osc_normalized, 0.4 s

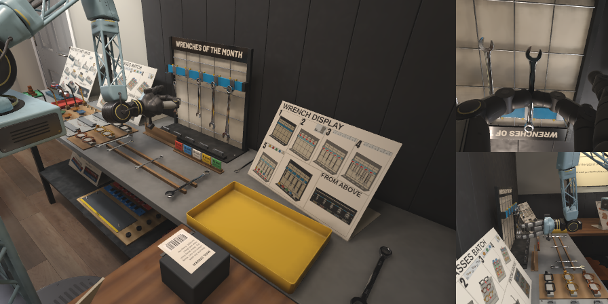R 710 -9 1045, 99 -13 -5, 13 99 -1, 0, tips 0 -13 158, 30 95 176, 0 9 160, -30 96 176. Camera -171 -827 1437, 75 46 -48, 53 -84 3

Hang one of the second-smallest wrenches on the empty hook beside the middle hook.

[0.012, 0.000, -0.004, 0.000, -0.010, -0.004, 1.00, 0.000, 0.000, 0.000, 0.000, 0.000, 0.000, 0.000, 0.000, 0.000, 0.000, 0.000, 0.000]
